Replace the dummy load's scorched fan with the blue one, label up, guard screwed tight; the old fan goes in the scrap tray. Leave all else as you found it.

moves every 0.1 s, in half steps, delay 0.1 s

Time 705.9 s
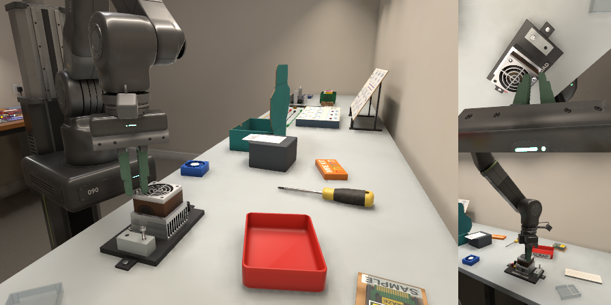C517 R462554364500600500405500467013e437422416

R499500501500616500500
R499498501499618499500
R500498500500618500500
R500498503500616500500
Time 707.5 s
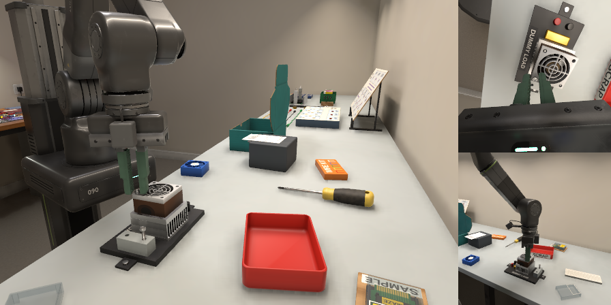C517 R462553364500600500600500494013e437422416

R499498501500616500500
R500498500500616500500
R500498500500616500500
R499500501500616500500
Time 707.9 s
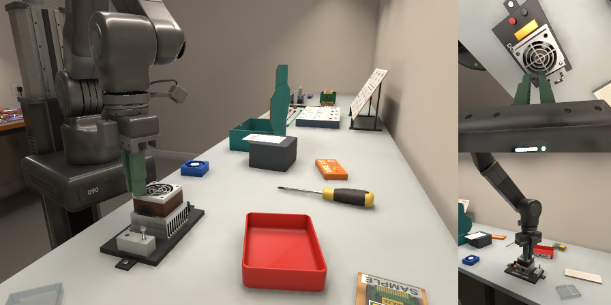C517 R462553364500600500558500419013e437422416

R499500501499616499500
R499500501499618501500
R500498503500610500487
R500498503500572500500
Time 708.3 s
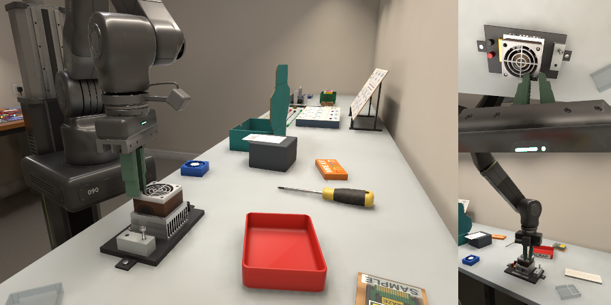C517 R462554364500600500473500404013e437422416

R499498501500534500500
hold
hold
hold
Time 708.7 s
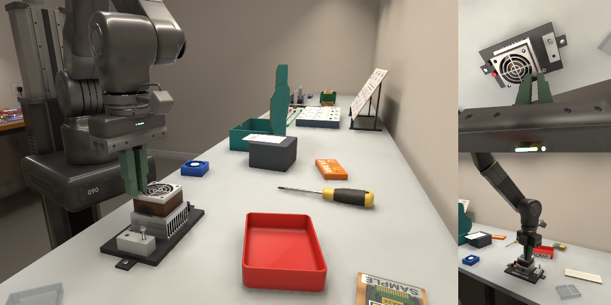C517 R463553364500600500442500419008e437422416

hold
hold
R499500501500452500500
R499500501500402500500
R499500501500384500500
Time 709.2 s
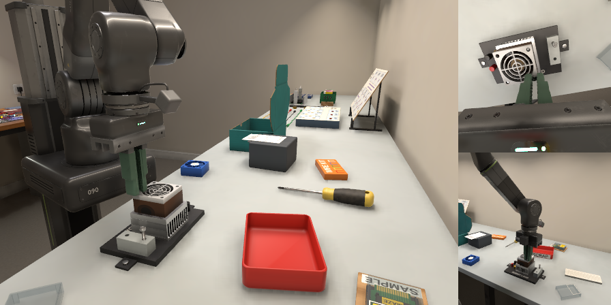C517 R462553364500600500464500407008e437422416

R499500501500382500500
R499500501500382500500
R500500503500382500500
R500500503500382500500
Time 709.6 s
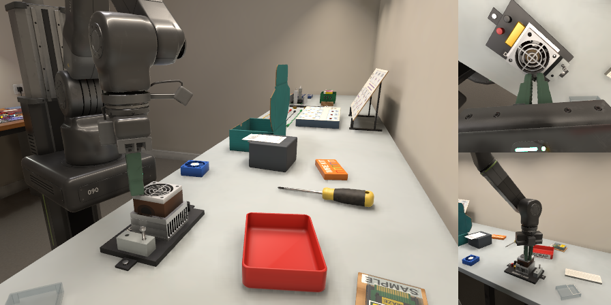C517 R462553364500600500550500414008e437422416

R500500503500382500500
R499500504501382499500
R499500504501382499500
R497500503500382500500
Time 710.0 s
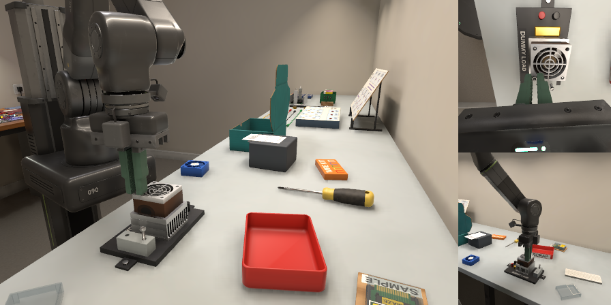C517 R463553364500600500599500486008e437422416

R497500503500382500500
R497500503500384500500
R497500503500384500500
R497500503499382501500
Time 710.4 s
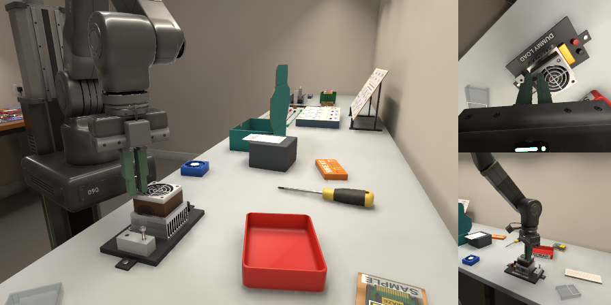C517 R463553364501600500573499568008e437422416

R497500503499382501500
R497500503500382503500
R497500503501382501500
R497500503500382500500
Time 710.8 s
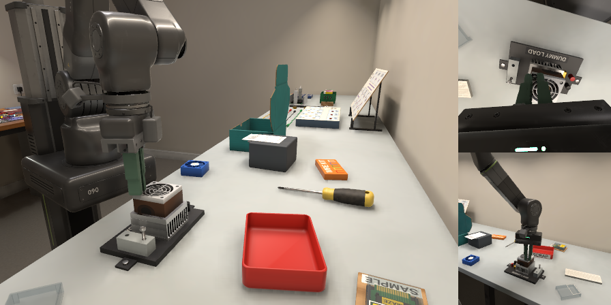C517 R463553364500600500504500600008e437422416

R496500502500382500500
R496500502500382500500
R496500502500382500500
R497500500500382500500
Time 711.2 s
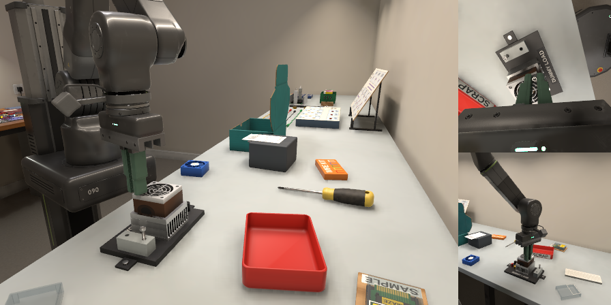C517 R463553364500600500417500556008e437422416

R497500500499382501500
R497500500499382501500
R499500501500390500510
R499500501500426500506
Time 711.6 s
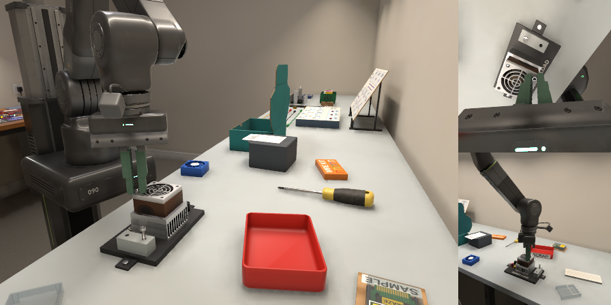C517 R463553364499600500404499471008e437422416

R499500501500468500500
R499500501500496500500
R499500501500516500500
R499500501500556500500
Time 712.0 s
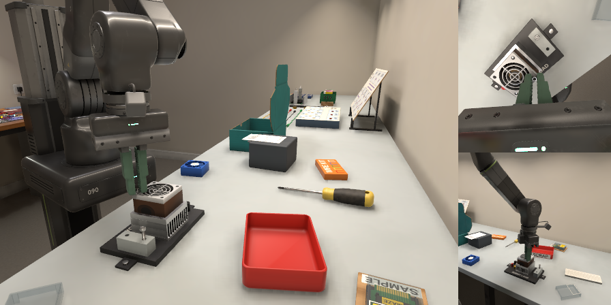C517 R463553364500600500413500451008e437422416

R499500501500596500500
R499500501500614500500
R499500501500616500500
R500500500500616500500
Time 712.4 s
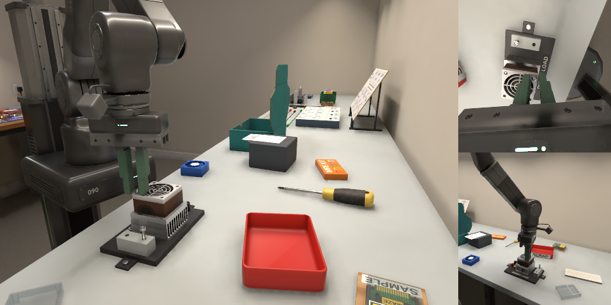C517 R462554364500600500402500520014e437422416

R500498500500618500500
R499498501500618500500
R499498501499616501500
R499500501499616501500
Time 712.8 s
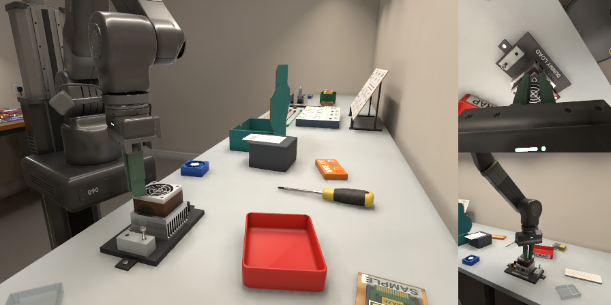C517 R462553364500600501445500583014e437422416

R500500503500616500500
R499500501500616500500
R499498501500616500500
R499498501500618500500
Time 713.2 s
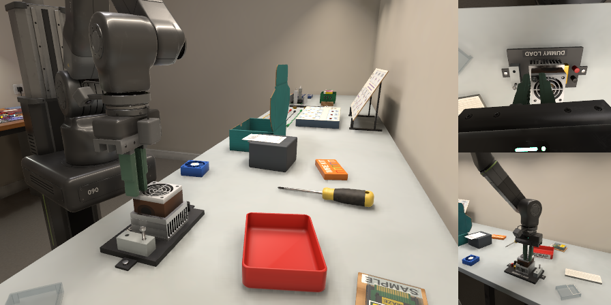C517 R462554364500600500540500592014e437422416

R499498501500618500500
R500500500500616500500
R500500500500616500500
R499498501500616500500
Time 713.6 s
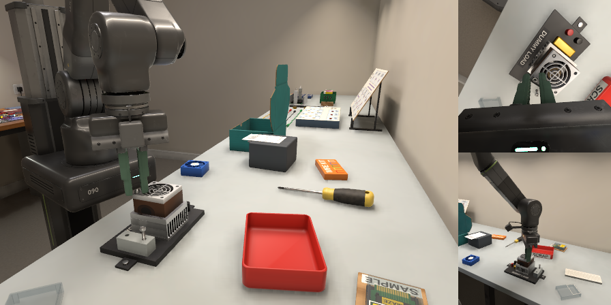C517 R462554364500600501596500527014e437422416

R500498503499616499500
R500500503500616500500
R499500501500616500500
R499498501500618500500
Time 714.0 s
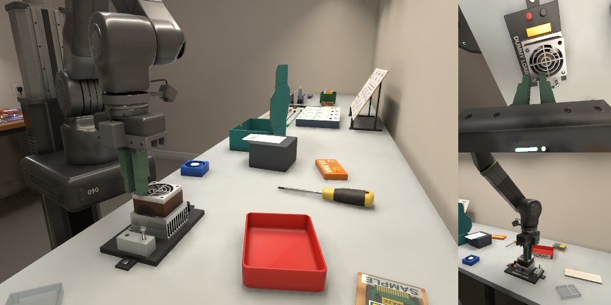C517 R463554364500600500582500442014e437422416

R499498501500618500500
R500498500500616500500
R499500501500616500500
R499500501500616500500
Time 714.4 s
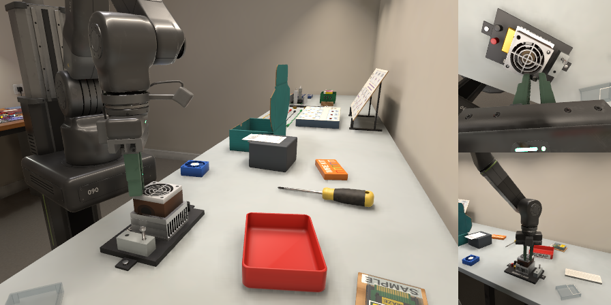C517 R463553364500600500517500402014e437422416

R499498501500610500486
R499498501499574501500
R499500501499534501500
R500500500500510500500
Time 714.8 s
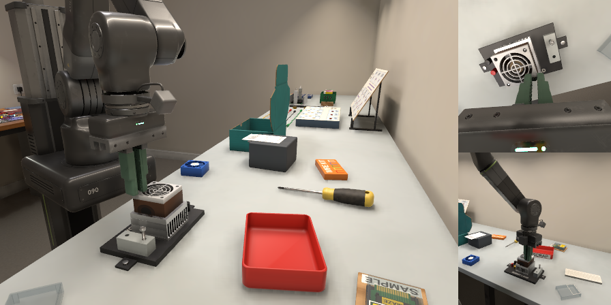C517 R462553364500600500443499417008e437422416

hold
hold
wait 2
R500500500499450499500
R500500500499402499500
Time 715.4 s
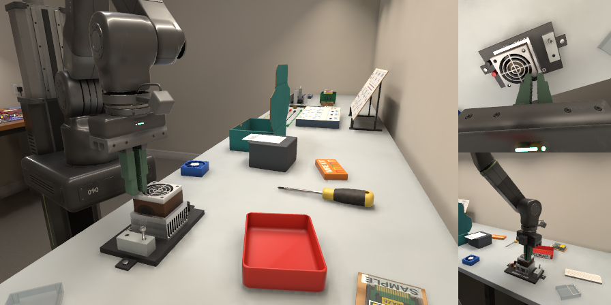C517 R462553364500600500442500419008e437422416

R500500500500384500500
R500500503500382500500
R500500503500382500500
R500500503500382500500
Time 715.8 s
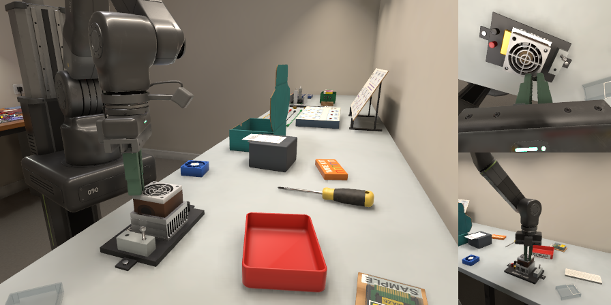C517 R462553364500600500519500402008e437422416

R500500503500382500500
R500500503500382500500
R499500504501382501500
R499500504501384501500
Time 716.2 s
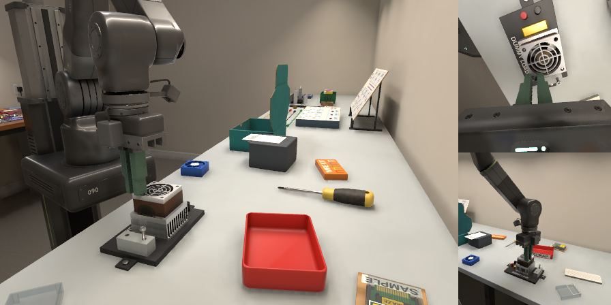C517 R463553364500600499589499454008e437422416

R499500504500384500500
R499500504500382500500
R499500504501382501500
R496500504501382501500
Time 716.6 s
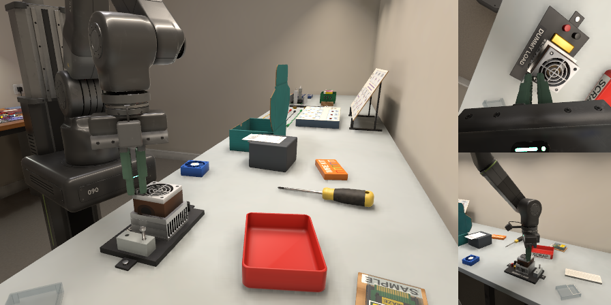C517 R463553364501600499592500540008e437422416

R496500504500382500500
R496500504500382500500
R496500504501382501500
R496500504500382503500
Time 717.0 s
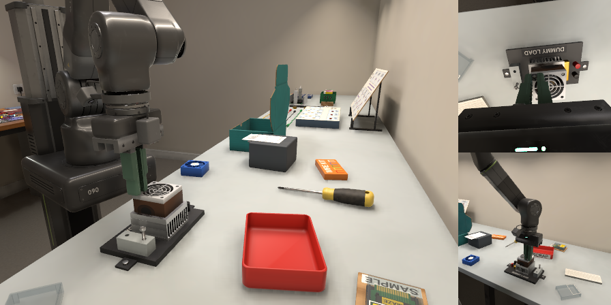C517 R463553364501600500526500597008e437422416

R496500502499382501500
R496500502500382500500
R496500502500382500500
R496500502500382500500
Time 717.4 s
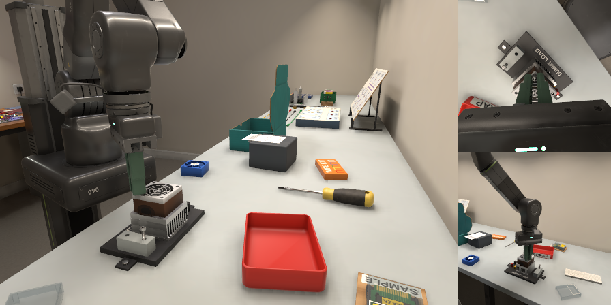C517 R463553364500600500440500580008e437422416

R497500500499382501500
R497500500499382501500
R497500500500382500500
R497500500500390500510
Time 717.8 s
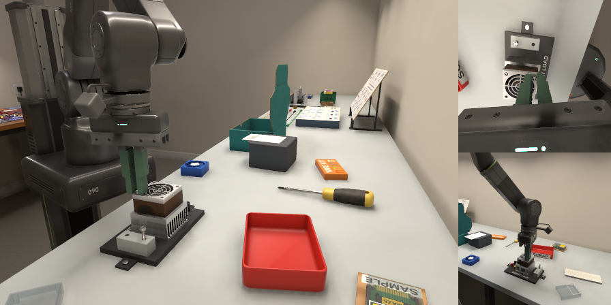C517 R463553364500600500400500503008e437422416

R497500500500428500506
R497502500500468500500
R499502501500494500500
R499502501500516500500
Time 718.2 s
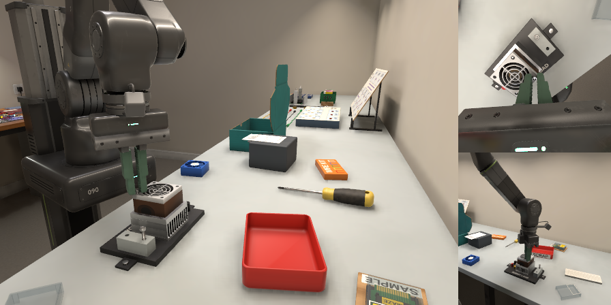C517 R463553364500600500414500449008e437422416

R500498500500558500500
R500498500500596500500
R499498501500614500500
R499500501499616501500
